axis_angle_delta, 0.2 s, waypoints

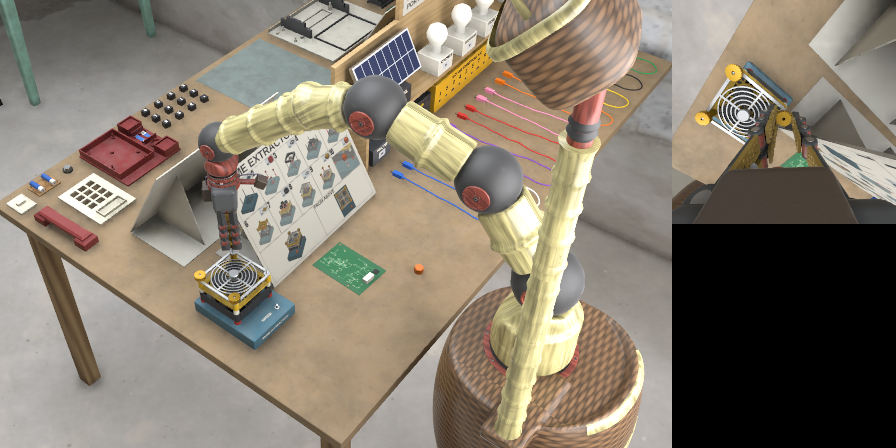R 733 112 958, -1 0 -100, 69 -72 0, 22. Base. Camera -290 1011 2323, 44 -56 -70, -78 -62 0

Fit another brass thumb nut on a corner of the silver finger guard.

position: 0.0 0.0 -1.0; rotation: -0.03 -1.00 0.03 0.1; gripper: 1.0
base: 0.0 0.0 0.0
